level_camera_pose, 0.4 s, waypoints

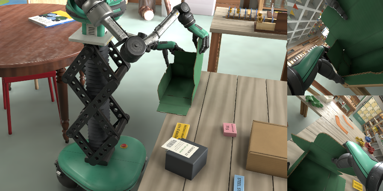R 290 698 1758, 0 100 -2, 97 0 -25, 0, tips 16 43 123, 20 54 125, 5 54 125, -12 54 121, -28 53 109. L 203 808 1891, 56 83 3, -83 56 -3, 72, tips 14 13 123, 15 -105 124, 6 -43 74, -10 -40 66, -21 -39 60. Base. Camera 1710, 1 48 88, 100 -3 0
R573674690500600498597500475000t500500500i500500500m500500500r500500500l500500500 L551702723556583503417556497072t500500500i500500500m500500500r500500500l500500500 B500500500

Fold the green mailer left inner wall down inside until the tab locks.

R572676690499600499596500473000t506536477i499479489m500488494r500495498l502497499 L552702719552585489418553520069t501497501m499500500
